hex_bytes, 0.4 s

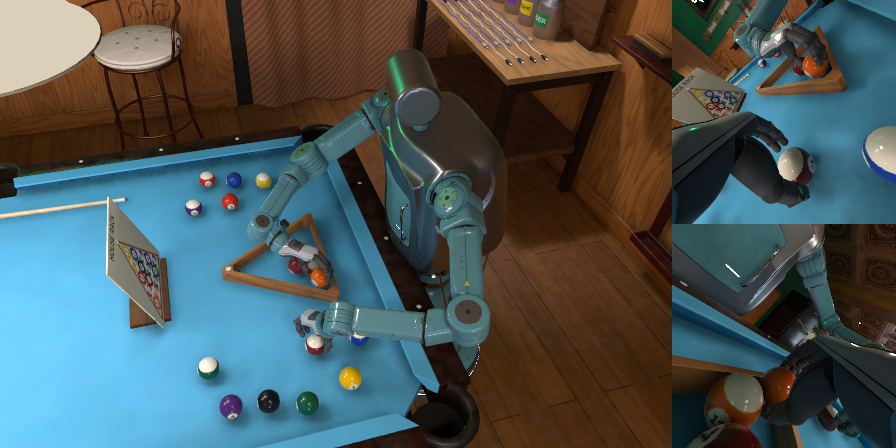R -34 1251 1112, 43 87 -25, 75 -50 -43, 51, tips 16 13 124, 21 80 125, 4 79 125. L -40 1255 896, 0 100 0, 71 0 -70, 63, tips 15 -7 124, 21 -86 125, 4 -86 125. Base. Camera 2063, 1 68 73, 100 -1 0

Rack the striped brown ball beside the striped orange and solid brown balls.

8007848D78008008009F08008008008008008008008008008038018C280080080055E800800800800800800800800800800800800
